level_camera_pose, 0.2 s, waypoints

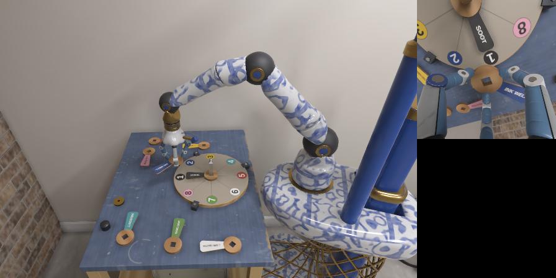R -146 683 834, 0 100 0, -79 -1 -61, 51, tips 0 -33 146, 29 16 146, -29 17 146. Base. Camera 784, -1 58 82, 100 2 0
R464671459500600500421499439051t500500500i500500500m500500500 B500500500

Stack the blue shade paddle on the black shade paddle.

R477665457501600500400501501037t500523491i473485487m529483486
